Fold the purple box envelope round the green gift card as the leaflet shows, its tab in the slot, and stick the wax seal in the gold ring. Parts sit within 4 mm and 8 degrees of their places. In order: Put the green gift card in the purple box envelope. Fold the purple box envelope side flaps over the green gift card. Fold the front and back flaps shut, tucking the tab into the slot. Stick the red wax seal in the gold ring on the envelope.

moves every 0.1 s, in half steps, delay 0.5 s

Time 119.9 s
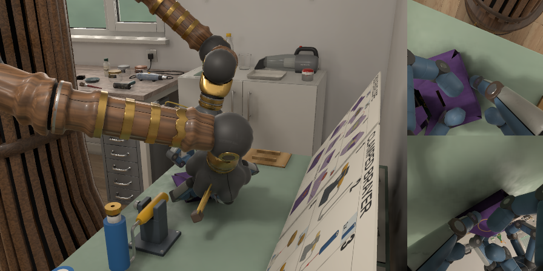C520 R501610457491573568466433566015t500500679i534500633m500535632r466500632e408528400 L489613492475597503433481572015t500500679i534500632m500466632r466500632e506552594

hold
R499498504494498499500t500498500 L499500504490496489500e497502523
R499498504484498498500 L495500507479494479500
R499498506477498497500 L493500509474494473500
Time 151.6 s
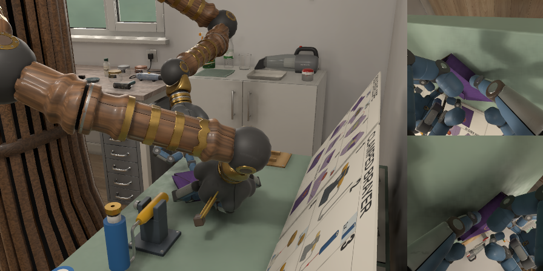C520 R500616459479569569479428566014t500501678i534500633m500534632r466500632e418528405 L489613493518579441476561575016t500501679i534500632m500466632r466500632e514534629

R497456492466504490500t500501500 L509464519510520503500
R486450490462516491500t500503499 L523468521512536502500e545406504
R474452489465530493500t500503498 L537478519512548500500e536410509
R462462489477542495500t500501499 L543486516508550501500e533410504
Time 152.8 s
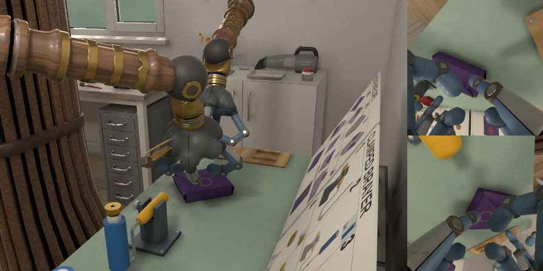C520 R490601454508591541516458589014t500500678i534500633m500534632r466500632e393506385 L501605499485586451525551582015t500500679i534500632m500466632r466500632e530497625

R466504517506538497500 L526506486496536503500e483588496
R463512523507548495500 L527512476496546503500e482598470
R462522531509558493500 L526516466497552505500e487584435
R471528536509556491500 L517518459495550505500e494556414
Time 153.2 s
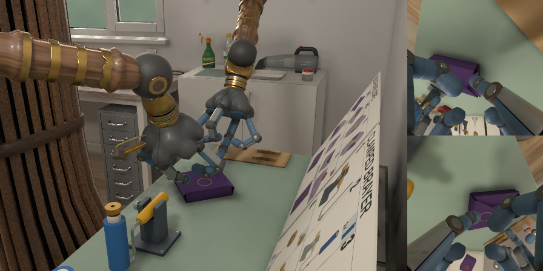C520 R484601455521590539540456580015t500500678i534500633m500534632r466500632e381506383 L508605497473586456545552573015t500500679i534500632m500466632r466500632e532492618

R479534539509550489500e423614559 L506520459495546505500e497538404
R487536540506544487500e429616574 L501520464497542505500e495530402
R495534539504540487500e435614586 L498520468497534505500e491524408
R500528532505530489500 L495516476497524505500
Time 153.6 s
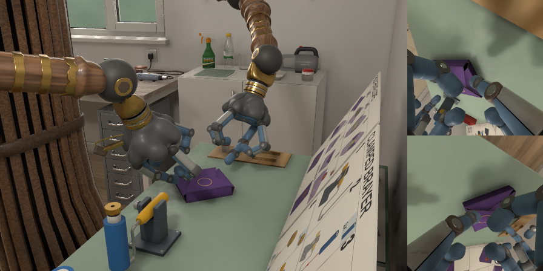C520 R477603460537587533564451559015t500500678i534500633m500534632r466500632e364517385 L514608492456583466564556553015t500500679i534500632m500466632r466500632e529510612

R505516520503516494500 L492510487498512502500
R505508509499506496500 L493502495
R507504505 L494500499500500500500
R506500503500500500500 L492500501
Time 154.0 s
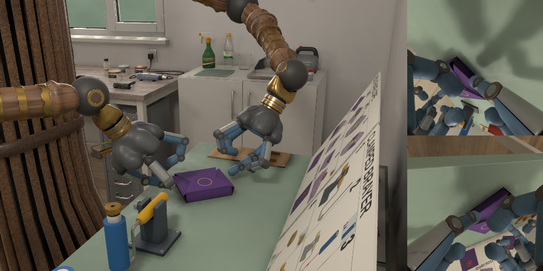C520 R475611468554581522575441531015t500500678i534500633m500534632r466500632e347542401 L514612484443580479574560529015t500500679i534500632m500466632r466500632e528517592

R504498501t500501500 L492498501
R503498504 L494498501t500501500
R503498504 L494498501
hold
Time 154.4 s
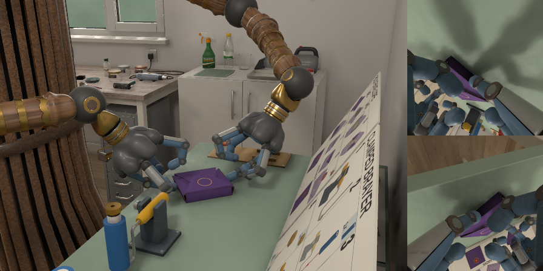C520 R477613470559579519575438524015t500500678i534500633m500534632r466500632e344549408 L513613482441579481575562524015t500500679i534500632m500466632r466500632e527518588

hold
R498500502 L500500502
R494500501 L503500504t500499500
R492498501 L505498503
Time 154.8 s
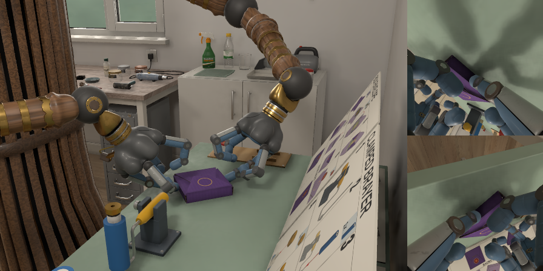C520 R478613470559579519575438524014t500500679i534500633m500534632r466500632e345550408 L512613481441579481575562524016t500501679i534500632m500466632r466500632e527519588

Rt500499500 L503498504
hold
hold
hold
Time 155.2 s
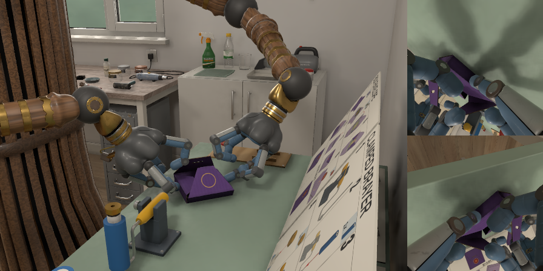C520 R477613470559579519575438524014t500501678i534500633m500534632r466500632e345549408 L512613481441579481575562524016t500500679i534500632m500466632r466500632e527519588

hold
hold
L500496502
hold
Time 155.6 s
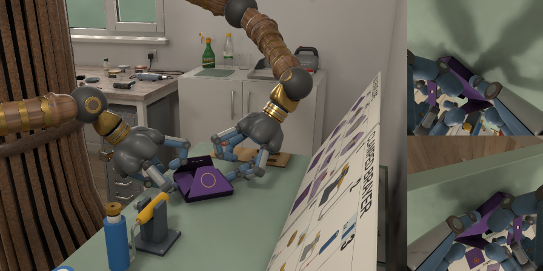C520 R477613470559579519575438524015t500500679i534500633m500534632r466500632e344549408 L512613482441579481575562524015t500500679i534500632m500466632r466500632e527519588

L498498502
hold
hold
Rt500501500
R500494500 L500496502500500498500
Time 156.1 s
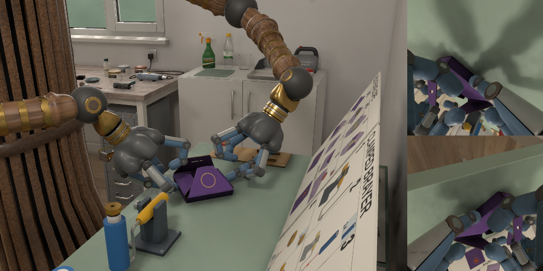C520 R477613470559579519575438524015t500499679i534500633m500534632r466500632e344549408 L513613482441579481575562524015t500500679i534500632m500466632r466500632e527519588

R497488496500500498500 L506488501501500494500
R499482496501500494500 L512480502504500487500
R504480499503500492500 L516472502505500481500
R508484503503500492500 L519470503507500477500e519444493
R509492505 L519470507509500475500
R509500507501500496500 L517472508508500473500
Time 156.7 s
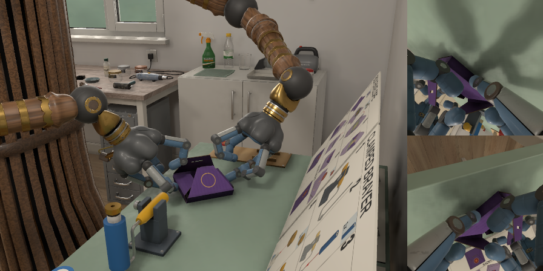C520 R477613470559579519575438524014t500500679i534500633m500534632r466500632e344549407 L513613482442579481576561524015t500500679i534500632m500466632r466500632e527517588

R507506505 L517472508509500475500
R501506504 L515476506507500479500
R498506502t500499501 L509484505504502485500
Rt500498501 L505490503503502490500
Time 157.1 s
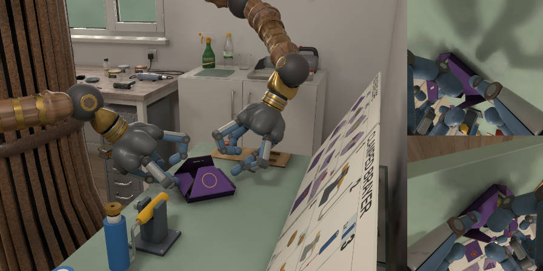C520 R478609470563575520572434523014t500500679i534500633m500534632r466500632e342549408 L517608482455588485584548527015t500500679i534500632m500466632r466500632e531506588

R500502500
hold
R500500502t500497501
Rt500496502
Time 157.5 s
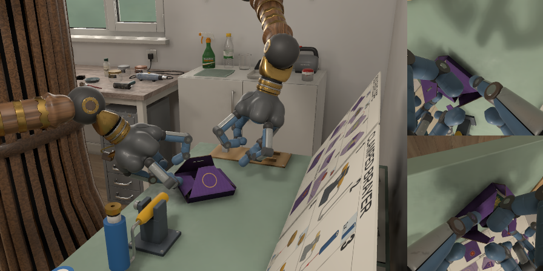C520 R480610470564574521571433523013t500501678i534500633m500534632r466500632e342550409 L522603484471595491591531529015t500500679i534500632m500466632r466500632e534496587

Lt500494494m500507502
Rt500495502 Lt500483487
Rt500495503 Lt500483485m500495506
Lt500483482m500491508
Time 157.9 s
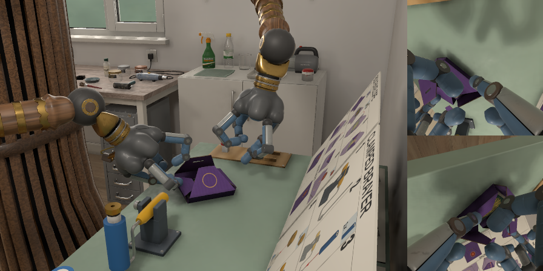C520 R480611470564574521571433523012t500502678i534500633m500534632r466500632e342550409 L522602484474596492592527529015t500500679i534500632m500466632r466500632e534495586

Rt500496502 Lt500488484m500491508
Rt500495503 Lt500490483m500495506
Lt500492483m500497505
Lt500492481m500497505
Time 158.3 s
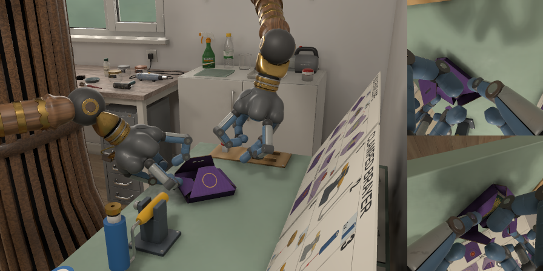C520 R480611470564574521571433523013t500501677i534500633m500534632r466500632e342550409 L522602484474596492592528529000t500489670i534500632m500471634r466500632e534495586

Lt500491479m500498505
Rt500494503 Lt500490477
Lt500491476m500500505
Rt500493503 Lt500493480m500501505
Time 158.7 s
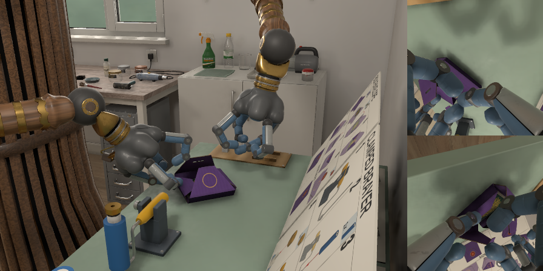C520 R480611470564574521571433523013t500501678i534500633m500534632r466500632e342550409 L522602484474596492592528529000t500475653i534500632m500461641r466500632e534495586

Lt500493479m500501505
Lm500501505
Lm500507503
Lm500503504
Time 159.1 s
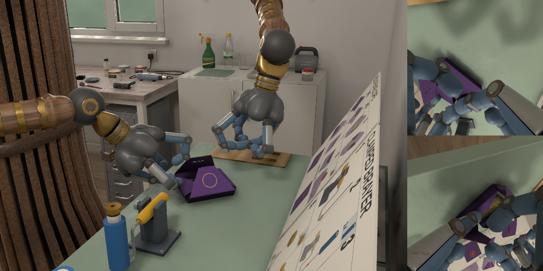C520 R480610470564574521571433523014t500501679i534500633m500534632r466500632e342550409 L522602484474596492592528529000t500473643i534500632m500457644r466500632e534495586

Lm500498505
Lm500499505
Lm500500505
Lm500500505
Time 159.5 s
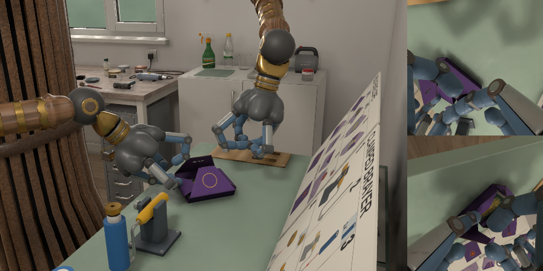C520 R480610470564574521571433523014t500500679i534500633m500534632r466500632e342550409 L522602484474596492592528529000t500474641i534500632m500458643r466500632e534495586

hold
hold
hold
hold
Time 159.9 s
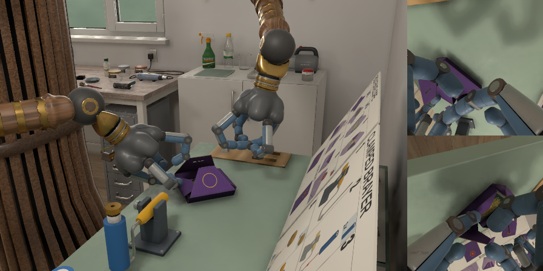C520 R480610470564574521571433523014t500500679i534500633m500534632r466500632e342550409 L522602484474596492592528529000t500474641i534500632m500458642r466500632e534495586

Lt500494487i501500503m500499507r499500503
Lt500516515i510500522m500488521r490500522
Lt500563542i537500543m500463535r463500543
Lt500614543i564500542m500445532r436500542
Lt500609524i564500524m500451517r436500524
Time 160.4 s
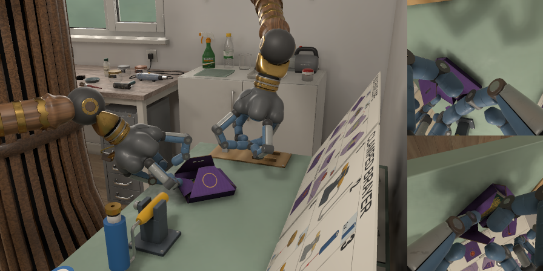C520 R480610470564574521571433523014t500500679i534500633m500534632r466500632e342550409 L522602484474596492592528529000t500474641i534500632m500458642r466500632e534495586

Lt500568501i541500505m500465503
Lt500535492i518500498r482500498
hold
Rt500495503
